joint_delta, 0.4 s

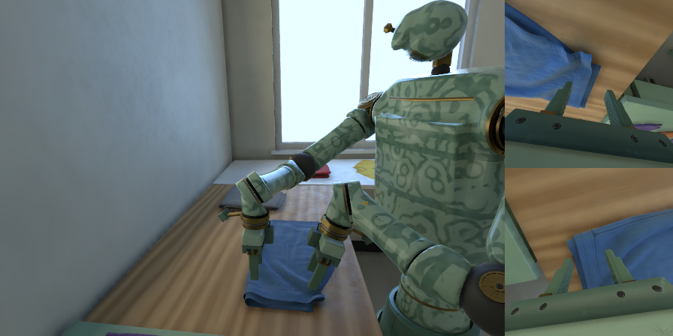R joints 63 1 -61 64 87 -120 -68, 530 -11 867, 2 -2 -100, -34 -94 2, 56. L joints 52 28 -73 120 71 -112 97, 407 62 872, 33 -12 -94, 33 94 0, 56. Torso joints 340. Base. Camera 635 610 1298, -16 -95 -26, -98 18 -5

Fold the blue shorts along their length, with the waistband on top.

R500448488406450561448500 L470505494482450555461500 B500500500
